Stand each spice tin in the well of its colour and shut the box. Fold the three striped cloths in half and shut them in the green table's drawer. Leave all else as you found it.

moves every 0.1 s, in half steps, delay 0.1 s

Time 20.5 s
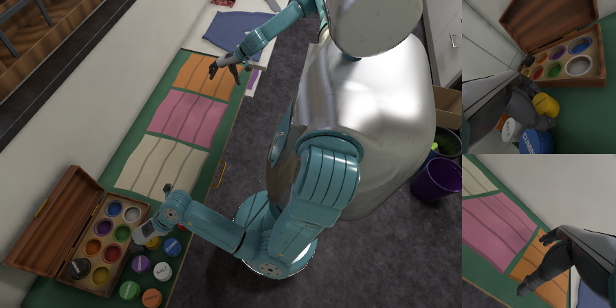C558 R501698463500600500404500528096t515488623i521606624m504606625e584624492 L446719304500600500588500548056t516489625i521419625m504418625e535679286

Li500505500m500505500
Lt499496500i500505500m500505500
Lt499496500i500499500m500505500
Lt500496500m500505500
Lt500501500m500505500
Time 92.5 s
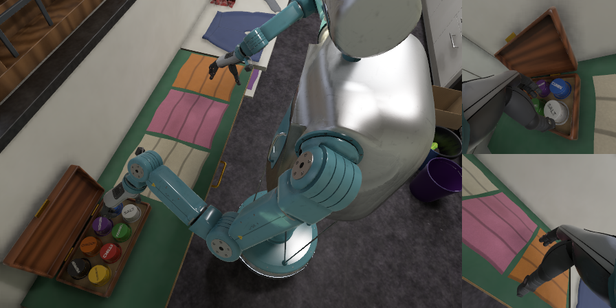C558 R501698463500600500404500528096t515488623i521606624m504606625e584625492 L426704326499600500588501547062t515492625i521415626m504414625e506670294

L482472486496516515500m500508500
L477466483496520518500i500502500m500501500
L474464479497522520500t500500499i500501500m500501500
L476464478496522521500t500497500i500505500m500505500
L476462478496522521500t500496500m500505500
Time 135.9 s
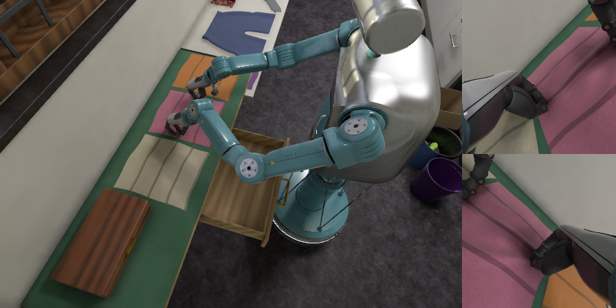C558 R471725459500600499404500527000t514537623i521543623m505544622e562682481 L457725414500600500596500472002t515460624i521452624m504434624e525680349

L497506500
Rt504523491 Lt504485493i496510495m500503499
R498502501500500500500 L498502501i497511494
Rm498496498 Lt505486493i497512494m500504499
hold
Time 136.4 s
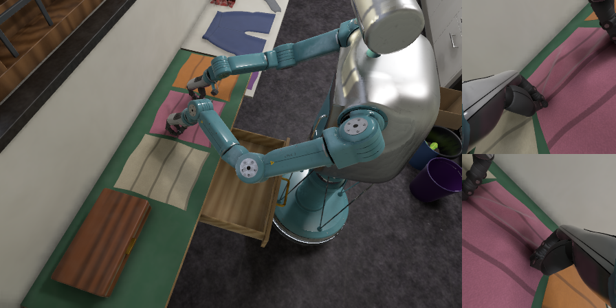C558 R471725459500600499404500527000t514537623i521544623m506544623e562682481 L457726414500600500596500472000t511449620i521456623m504439623e525680349

R500502500m499495498
Rt504523491 Lt506485493i498512494
hold
R498498501m501495497 L499498498
R498494501t504523490 L499494498
R500490500 L500490500m500505499
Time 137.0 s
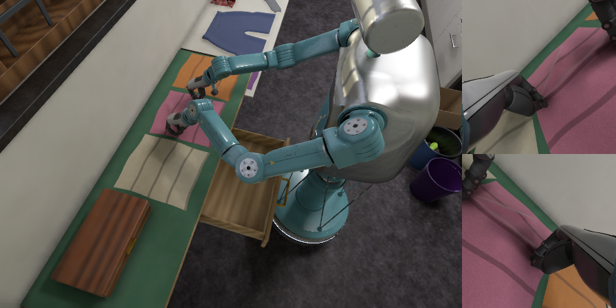C558 R471725459500600499404500527000t514539623i521545624m505544624e562682481 L457725414500600500596500472000t511449620i521456623m504438624e525680349

R500488500 L500488500
R500488500 L500486500i498513493
R499488498i498487493m498497497 L500488500t507484493m501505498
R499490498i498489494m498498497 L500488500
R500490500t503519492i499491495m498499498 L500488500i498511494
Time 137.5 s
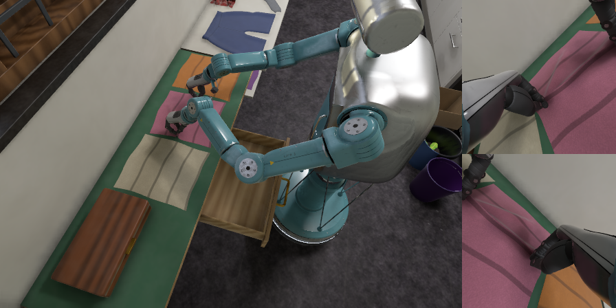C558 R471722459499600499404500527000t514539623i521546624m505544623e562681481 L457722414500600500596500472000t511449620i521458623m504439624e524679348

R500488500t502509496i500496498m499502500 L500488500
R500488500t501500499i499502500m499504501 L500490500
R500492500t500497501i497504501m500504502 L500492500
hold
Rm500501501
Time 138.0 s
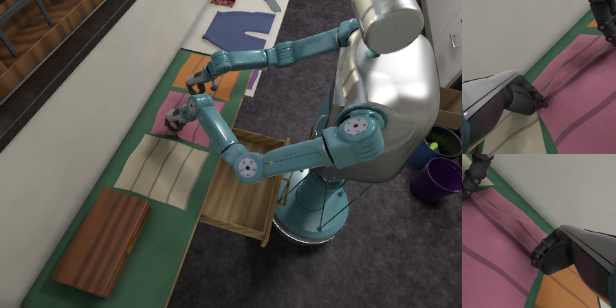C558 R471719459500600499404500527000t514539623i522549625m504549624e561680482 L457719414500600500596500472000t511449621i521457623m504438624e524678348

R500500500t501506498i500496499m500498499
Rt502514494i499491496m501495497
Rt501506498i500498499m500502500
R497500500t500484502i501518503m499520503
Rt500465503i501538503m499538502
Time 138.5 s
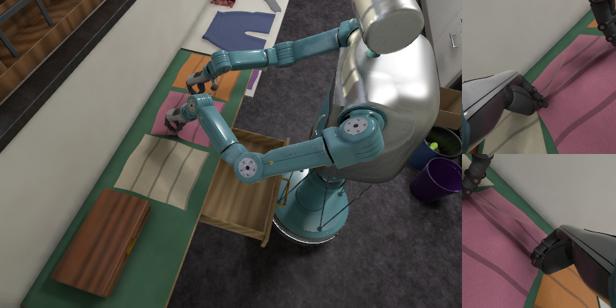C558 R471719459500600500404500527000t514541622i522550625m504551625e561680482 L457719414500600500596500472000t511449621i521457623m504438624e524678348

Rt500463502i501538501m500531501
Ri499524498m501517499
Rt501490499i498510498m501510499
hold
Ri499501499
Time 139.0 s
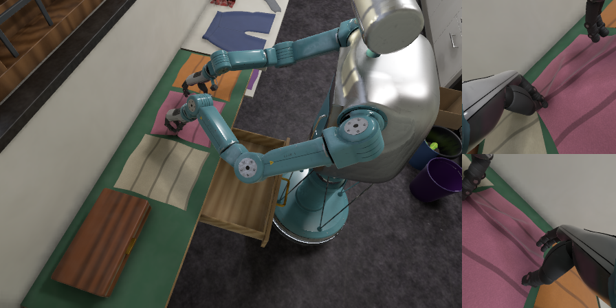C558 R470719459500600499404500527072t515503625i521591626m504589626e561680481 L457719414500600500596500472000t511449621i521457623m504438624e524678348

hold
hold
R498500501
hold
R497498500
hold
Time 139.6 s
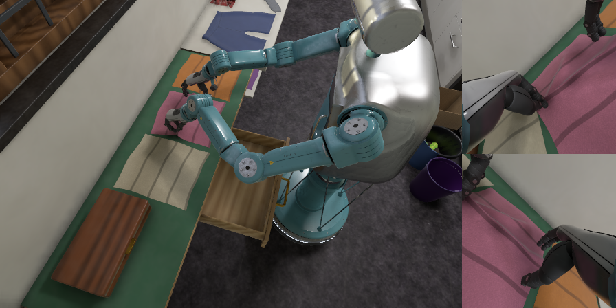C558 R470719459500600499404500527073t515502624i521591625m504590626e561680481 L457719414500600500596500472000t511449621i521457623m504438624e524678348

R497500500
hold
R497500500
hold
R498500501
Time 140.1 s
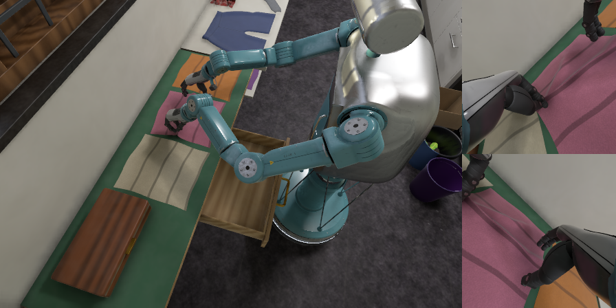C558 R470719459500600499404500527073t515502624i521591625m504590626e561679481 L457719414500600500596500472000t511449621i521457623m504438624e524678348

R498500501
hold
R497500500
R497500500
hold
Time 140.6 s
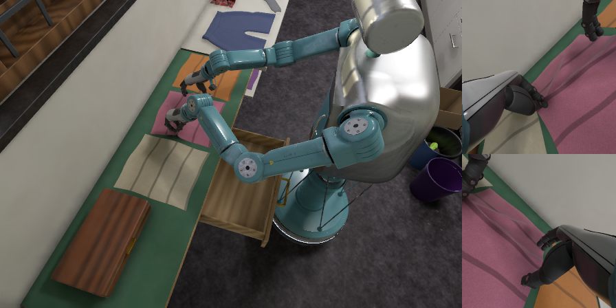C558 R469719459500600499404500527073t515502624i521591625m504590626e560679481 L457719414500600500596500472000t511449621i521457623m504438624e524678348

hold
R500504500
R500508500
R500510500
R500510500
R499510498
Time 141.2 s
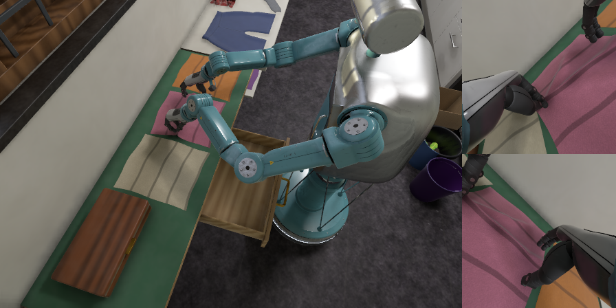C558 R469721459500600499404500527073t515502624i521591625m504590626e560679480 L457719414500600500596500472000t511449621i521457623m504438624e524678348

R499510498
R500510500
R501510502
R500508500
R500506500
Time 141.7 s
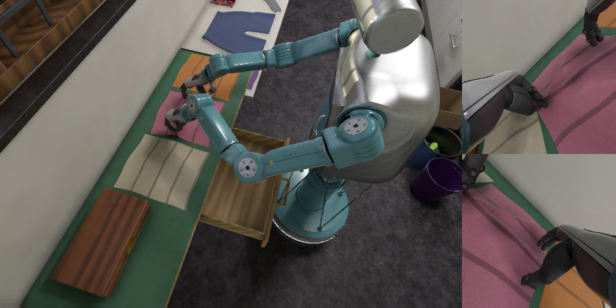C558 R469723459500600500404500528073t515502624i521591625m504590626e561680480 L457719414500600500596500472000t511449621i521457623m504438624e524678348

hold
hold
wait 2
R500504500
R500506500
R500508500
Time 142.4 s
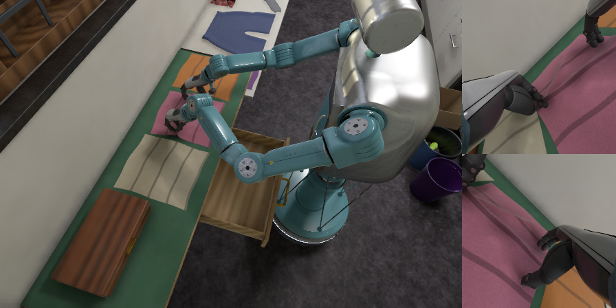C558 R469724459500600499404500527073t515502624i521591625m504590626e561680480 L457719414500600500596500472000t511449621i521457623m504438624e524678348

R500508500
R500508500
R500508500
Rm500501500
hold
R500508500t500501500
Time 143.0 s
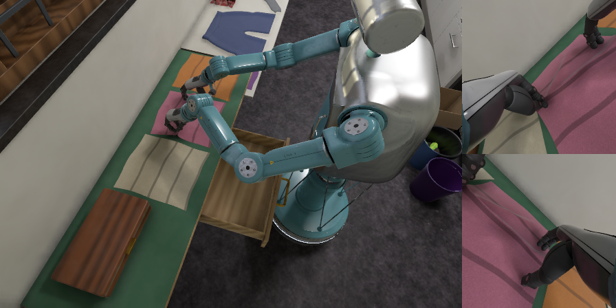C558 R469725459499600500404499527073t515502624i521591625m504590625e561681479 L457719414500600500596500472000t511449621i521457623m504438624e524678348

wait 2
Rt501504500i500495500m500496500
Rt501510500i500489500m500491500
Rt501513500i500487500m500488500
Rt500513500i500487500m500488500
Rt500512500i500488500m501488500
Rt500499500i500493500m501488500
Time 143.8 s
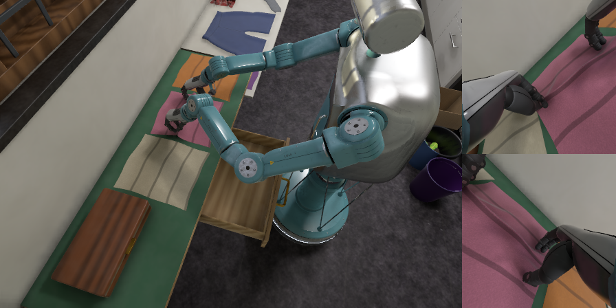C558 R469725459499600500404499527053t515510624i521575625m504581625e561680479 L457719414500600500596500472000t511449621i521457623m504438624e524678348

R501510502i500495500m500488500
Rt501503500i500499500m500499500
Rt501509499i500497499m500499499
R506508501t501513499i500495499m500498499
hold
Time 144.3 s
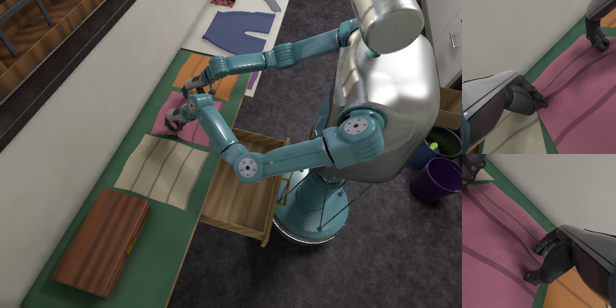C558 R468725459499600500404499527046t515511624i521568625m504576625e561680479 L457719414500600500596500472000t511449621i521457623m504438624e524678348

R501508502t501510499i500496499m500495499
Rt501508500i500497500
Rt500507500i500497500m500495500
Rt500507499i500497500m500497500
Rt501508499i500497500m500497500
